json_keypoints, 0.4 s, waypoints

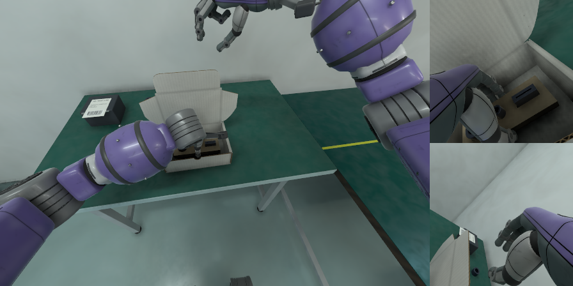R 596 -71 331, 31 41 -86, 24 84 49, 35, tips 15 22 124, 24 72 125, 6 72 125, -10 41 66. L 522 -3 28, 0 0 -100, -100 0 0, 51, tips 15 -13 124, 24 -79 126, 6 -79 125, -10 -43 56. Base. Camera 177 -12 458, 63 -10 -77, -16 -99 0
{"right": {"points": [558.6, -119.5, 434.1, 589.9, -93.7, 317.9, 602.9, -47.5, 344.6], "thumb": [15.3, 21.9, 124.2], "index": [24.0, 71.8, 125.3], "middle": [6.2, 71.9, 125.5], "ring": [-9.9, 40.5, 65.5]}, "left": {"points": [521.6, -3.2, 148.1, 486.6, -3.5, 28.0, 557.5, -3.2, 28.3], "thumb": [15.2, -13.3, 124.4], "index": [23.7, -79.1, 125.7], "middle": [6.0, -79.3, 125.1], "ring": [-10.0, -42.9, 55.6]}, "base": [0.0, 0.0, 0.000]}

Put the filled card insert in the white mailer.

{"right": {"points": [558.5, -119.2, 433.6, 589.6, -93.6, 317.2, 602.8, -47.0, 344.3], "thumb": [15.4, 21.8, 124.3], "index": [24.0, 71.9, 125.3], "middle": [6.2, 72.5, 125.4], "ring": [-9.9, 40.7, 64.8]}, "left": {"points": [521.6, -3.1, 141.8, 494.0, -3.5, 21.7, 550.3, -3.3, 22.0], "thumb": [16.2, -31.6, 122.0], "index": [22.9, -69.1, 124.6], "middle": [6.4, -70.8, 123.3], "ring": [-10.0, -43.0, 55.5]}}
